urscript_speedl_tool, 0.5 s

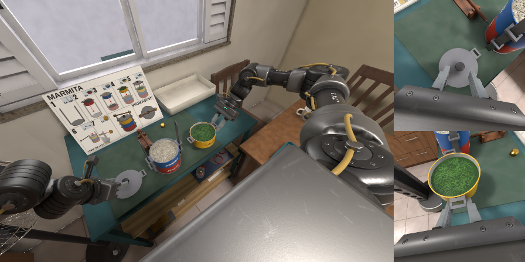R 85 533 477, -54 74 -41, -61 -1 79, 32. L -295 548 207, 12 87 48, 97 0 -23, 45. Base. Camera 621, 0 76 65, 100 0 0

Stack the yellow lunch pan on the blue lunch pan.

speedl(in_tool([0.154, 0.003, -0.163, 0.00, 0.00, 0.00]), a=5) # right
rq_move(255) # right
speedl(in_tool([0.000, 0.000, 0.000, 0.00, 0.00, 0.00]), a=5) # left
rq_move(150) # left
set_base([0.000, 0.000, 0.000])
